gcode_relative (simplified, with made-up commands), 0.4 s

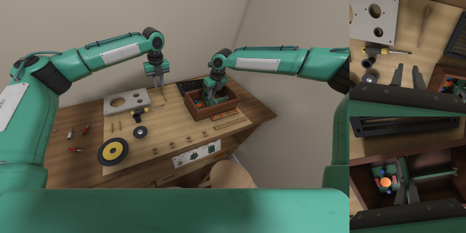R 639 -204 97, -1 0 -100, 35 -94 0, 8. L 650 82 169, 0 0 -100, 35 -94 0, 23. Base. Head 0 50. Camera 133 -1 538, 63 0 -77, 0 -100 0

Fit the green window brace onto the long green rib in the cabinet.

T1 G91 G1 X-0.1 Y0.3 Z-13.9 A0.0 B0.0 C0.0 S0.0
